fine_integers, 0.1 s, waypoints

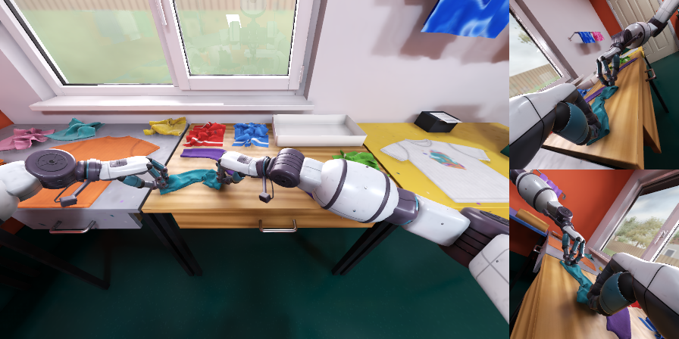R 691 114 796, 25 49 -84, 39 74 55, 0, tips 21 49 153, 30 61 155, 5 62 154. L 675 329 783, 24 -34 -91, -49 76 -42, 0, tips 20 -52 153, 29 -64 155, 6 -65 153. Base. Head 0 42. Camera 265 0 1223, 74 0 -67, 0 -100 0
69125,11382,79587,6859,28064,8394,0,2072,4933,15308,2958,6142,15452,526,6245,15423,67475,32902,78308,-8393,28244,-6137,0,1997,-5231,15257,2940,-6401,15528,609,-6450,15318,0,0,0,11,7321

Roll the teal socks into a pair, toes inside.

69126,10982,80187,6852,28453,7559,26,2306,6217,14870,2898,5266,15113,582,5924,15266,67526,32862,78202,-8393,28244,-6140,72,2211,-6110,14972,2884,-5261,15106,619,-6329,15328,11,12,-2,-47,7353
